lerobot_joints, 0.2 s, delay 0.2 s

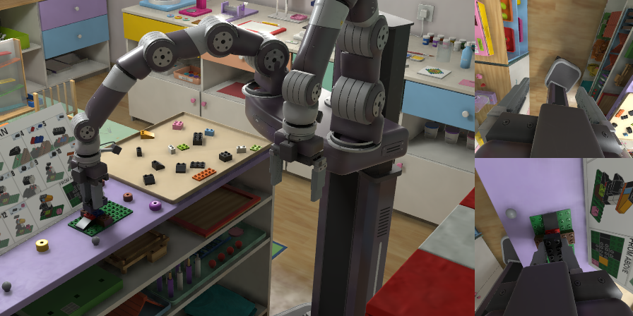R joints 10 66 20 53 0 41 -32, 561 -281 830, -1 0 -100, 36 -93 0, 30. L joints 21 3 9 134 0 34 -3, 302 281 1075, 0 0 -100, 30 -95 0, 94. Torso joints 773. Base. Camera 1082 1265 1777, -48 -75 -45, -85 53 1
{"right_j1.pos": 10.5, "right_j2.pos": 65.9, "right_j3.pos": 20.4, "right_j4.pos": 52.7, "right_j5.pos": -0.1, "right_j6.pos": 41.2, "right_j7.pos": -31.7, "right_grip.pos": 32, "left_j1.pos": 20.9, "left_j2.pos": 3.3, "left_j3.pos": 8.6, "left_j4.pos": 133.8, "left_j5.pos": -0.2, "left_j6.pos": 34.3, "left_j7.pos": -3.3, "left_grip.pos": 100, "t1.pos": 773.1, "forward.pos": 0.0, "left.pos": 0.0, "turn_left.pos": 0.0}

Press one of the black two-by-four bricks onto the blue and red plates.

{"right_j1.pos": 10.4, "right_j2.pos": 66.5, "right_j3.pos": 20.4, "right_j4.pos": 52.4, "right_j5.pos": -0.1, "right_j6.pos": 40.8, "right_j7.pos": -31.5, "right_grip.pos": 20, "left_j1.pos": 20.9, "left_j2.pos": 3.4, "left_j3.pos": 8.6, "left_j4.pos": 133.8, "left_j5.pos": -0.2, "left_j6.pos": 34.4, "left_j7.pos": -3.3, "left_grip.pos": 100, "t1.pos": 773.1, "forward.pos": 0.1, "left.pos": 0.0, "turn_left.pos": 0.0}
